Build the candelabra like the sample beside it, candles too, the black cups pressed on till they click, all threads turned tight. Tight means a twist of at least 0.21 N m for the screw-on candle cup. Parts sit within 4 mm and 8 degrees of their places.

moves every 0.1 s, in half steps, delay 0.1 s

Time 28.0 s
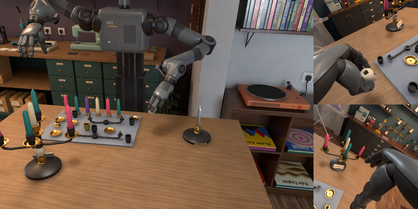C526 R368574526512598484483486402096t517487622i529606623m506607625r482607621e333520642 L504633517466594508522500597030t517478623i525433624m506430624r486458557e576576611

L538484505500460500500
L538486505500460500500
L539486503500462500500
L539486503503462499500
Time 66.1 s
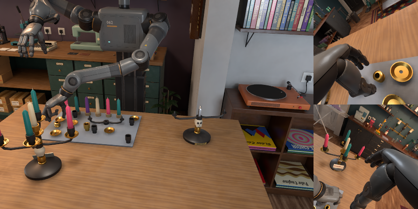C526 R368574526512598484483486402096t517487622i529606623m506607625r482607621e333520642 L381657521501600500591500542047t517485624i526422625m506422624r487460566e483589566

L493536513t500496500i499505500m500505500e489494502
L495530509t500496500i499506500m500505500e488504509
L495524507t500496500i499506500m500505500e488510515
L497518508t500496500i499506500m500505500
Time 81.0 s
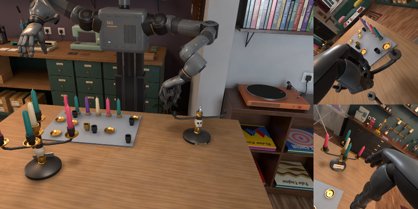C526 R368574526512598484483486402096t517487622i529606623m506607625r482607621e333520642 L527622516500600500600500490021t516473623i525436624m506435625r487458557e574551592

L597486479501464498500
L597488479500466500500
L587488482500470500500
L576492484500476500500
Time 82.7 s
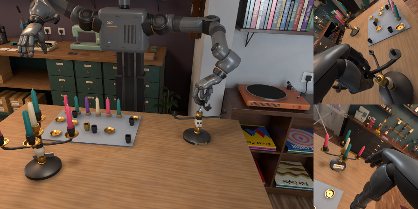C526 R368574526512598484483486402096t517487622i529606623m506607625r482607621e333520642 L561619512501600498595500530021t516473623i525436624m506435625r487458557e577546600

L499502510
L497504508498502499500
L497506508498502499500
L499508504
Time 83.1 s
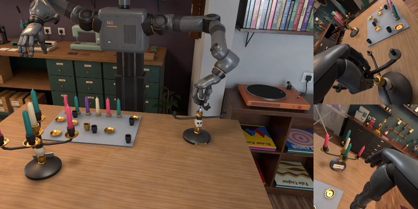C526 R368574526512598484483486402096t517487622i529606623m506607625r482607621e333520642 L561621513501600496596501530021t516473623i525436624m506435625r487458557e578545602

L499508502
L499510502
L500510500
L500508500
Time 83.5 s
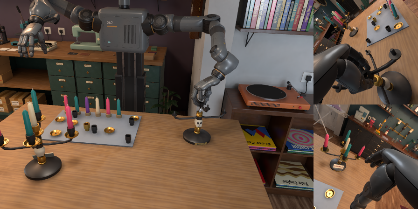C526 R368574526512598484483486402096t517487622i529606623m506607625r482607621e333520642 L561623514500600496596501530021t516473623i525436624m506435625r487458557e578546602

L500508500t503481495m500511496r500499499
L499510502
L499510502
L500508500
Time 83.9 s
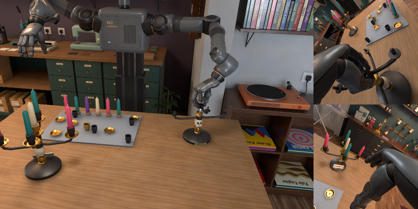C526 R368574526512598484483486402096t517487622i529606623m506607625r482607621e333520642 L561625514500600496596501530021t517474624i525436624m506436625r486457556e578546601

L500508500
L498510499e498498493
L498510499
L500508500
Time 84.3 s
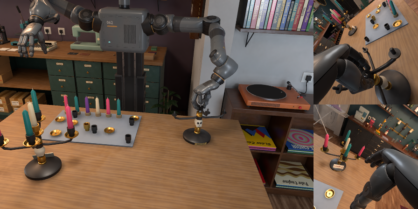C526 R368573526512598484483486402096t517487622i529606623m506607625r482607621e333520642 L561628514501600496596501530021t518474624i525436624m506436625r486457556e578547601

L499508502
L497510501
L498508499
L500504500
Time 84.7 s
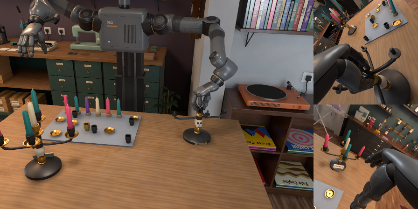C526 R368574526512598484483486402096t517487622i529606623m506607625r482607621e333520642 L561630514501600496596501530021t517474624i525436624m506436625r486457556e577548600

Lt501480494i499508498m500510496
hold
hold
L498500499t501485496i500506498m500508497
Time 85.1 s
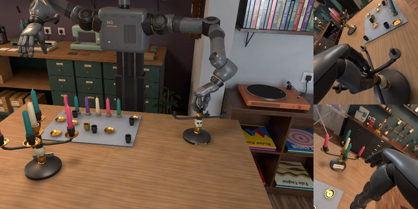C526 R368574526512598484483486402096t517487622i529606623m506607625r482607621e333520642 L561630514501600496596501530021t517474624i525436624m506436625r486457556e577548600

L498502499t500495499i500502499m500503499
L499500502t500501500i500499500m500499500
L499496502t500501500i500499500
L495484502t500501500i500498500m500498500
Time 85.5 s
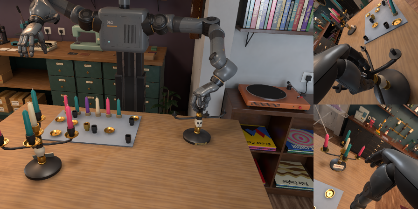C526 R368574526512598484483486402096t517487622i529606623m506607625r482607621e333520642 L561630514501600496596501530025t517476624i525435624m506434625r486457556e577548600

L485472505t500502500i500498500m500498500
L461474516500508500500t500504500i501494500m500493500r500501502
L436486526500518500500t500510500i501489501m500488500r500501505
L418500533502524501500t500514500i501485501m500485500r500501506
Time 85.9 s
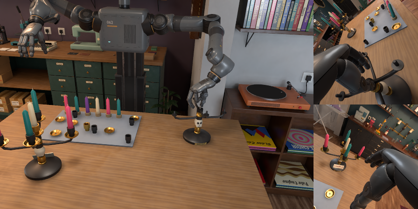C526 R369574526511598484483486402096t517487622i529606623m506607625r482607621e333520642 L555626516500600496597501526033t517479624i526430624m506429625r487458557e578545602

L409510536502530501500i501486500m500487500r500501505
L406516537502534501500r500501505
L404518536502534501500r500501504
L407520535502534501500r500501503
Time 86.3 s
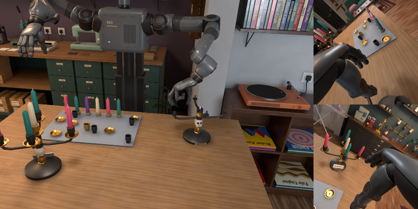C526 R368574526512598484483486402096t517487622i529606623m506607625r482607621e333520642 L535628523500600497600501503060t517492624i527415625m506414625r487459564e578546601

L409522536502536501500e491528471
L409522536502536501500e488530468
L411524535500536500500e486534467
L411528535499536502500
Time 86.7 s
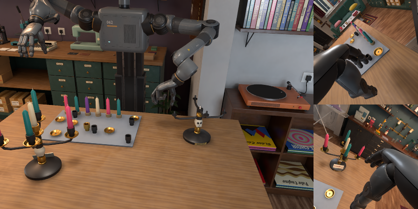C526 R368574526512598484483486402096t517487622i529606623m506607625r482607621e333520642 L515633531499600499597501477062t517492624i527414625m506414625r487460566e576552596

L413528535502536501500
L411530535502536501500
L411534535502536501500
L412538533500534500500
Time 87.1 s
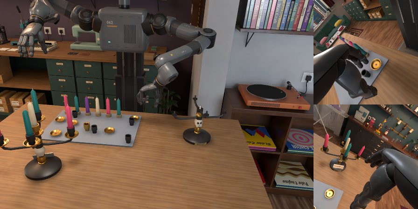C526 R368574526511598484483486402096t517487622i529606623m506607625r482607621e333520642 L496640538498600500587502451062t517492624i527414625m506414625r487460566e571562587

L415542531500532500500e453546454
L429544528500526500500
L443542522500520500500
L463540515500514500500
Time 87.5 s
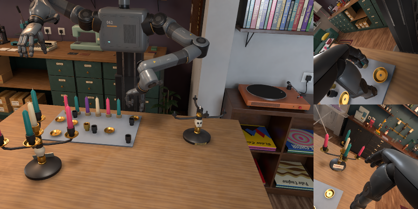C526 R368574526512598484483486402096t517487622i529606623m506607625r482607621e333520642 L479649544499600501574502433062t517492624i527414625m506414625r487460566e561572578

L482534509500510500500
L494520504
hold
hold
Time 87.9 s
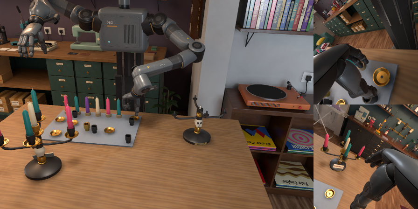C526 R368574526512598484483486402096t517487622i529606623m506607625r482607621e333520642 L475655546499600501570502429062t517492624i527414625m506414625r487460566e556578575

L506518506
L510538514
L513546517
L514544514
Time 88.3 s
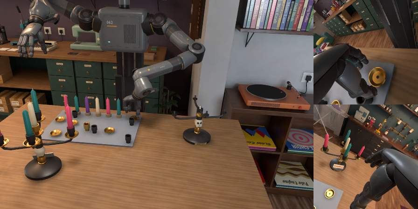C526 R368574526512598484483486402096t517487622i529606623m506607625r482607621e333520642 L476660548499600501570502429062t517492624i527414625m506414625r487460566e556579576

L509536510
L506526506
L503514503
hold
